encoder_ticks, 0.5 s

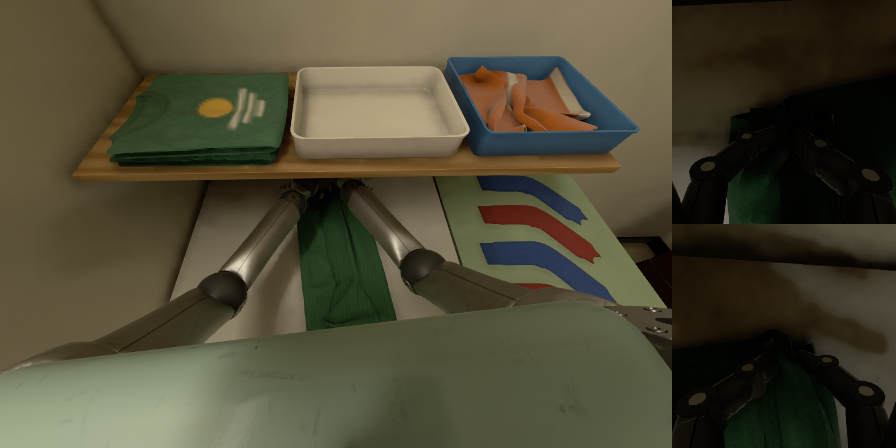R joints 30 -1 -28 63 10 -67 105, 710 -100 771, 47 -8 -88, 2 -99 10, 10, tips 0 -13 144, 23 102 130, 0 14 147, -23 103 129. L joints 30 -1 -36 66 3 -68 113, 685 34 771, 48 2 -88, -15 -98 -11, 6, tips 0 13 144, 23 -103 129, 0 -10 147, -23 -102 129. Torso joints 775. Base. Head -6 59. Camera 120 -7 1486, 51 -6 -86, -11 -99 0
2387,2038,1729,2765,2162,1290,3245,10,0,-13,144,23,102,130,0,14,147,-23,103,129,2384,2040,1637,2797,2080,1278,3333,6,0,13,144,23,-103,129,0,-10,147,-23,-102,129,775,0,0,2048,1976,2717

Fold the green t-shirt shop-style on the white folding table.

2395,2040,1710,2750,2174,1289,3247,0,0,-11,145,23,102,130,0,4,147,-23,103,129,2393,2039,1616,2779,2096,1276,3337,0,0,-14,131,23,-98,133,0,31,121,-23,-98,133,774,0,0,2048,1976,2717
